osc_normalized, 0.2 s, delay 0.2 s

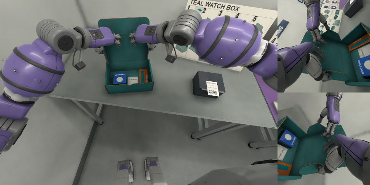R 533 -67 1051, 55 -1 -84, 35 91 22, 57, tips 15 10 125, 24 82 125, 6 82 125, -10 41 66. L 534 81 1049, 55 1 -84, -34 91 -22, 56, tips 15 -12 125, 24 -82 126, 6 -82 125, -10 -40 66. Base. Head -6 60. Camera 103 -7 1388, 50 -5 -87, -10 -99 0

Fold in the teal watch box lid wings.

[0.004, -0.026, 0.003, 0.000, 0.000, 0.000, -0.08, 0.000, 0.000, 0.000, 0.000, 0.000, 0.000, 0.000, 0.000, 0.000, 0.000, 0.000, 0.000, 0.002, 0.013, 0.002, 0.000, 0.000, 0.000, -0.10, 0.000, 0.000, 0.000, 0.000, 0.000, 0.000, 0.000, 0.000, 0.000, 0.000, 0.000, 0.000, 0.000, 0.000, 0.000, 0.000, 0.000]
